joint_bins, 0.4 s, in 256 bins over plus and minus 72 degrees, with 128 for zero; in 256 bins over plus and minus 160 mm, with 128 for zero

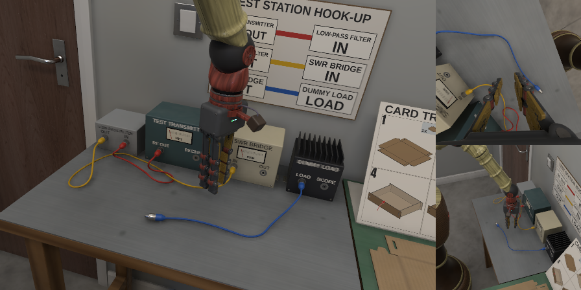R joints 20 28 32 85 0 34 -90, 593 -203 100, 1 0 -100, -94 35 -1, 30. Torso joints 315. Camera 21 -377 495, 85 27 -46, 35 -93 11

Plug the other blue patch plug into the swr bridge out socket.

119 116 137 145 128 114 84 59 128
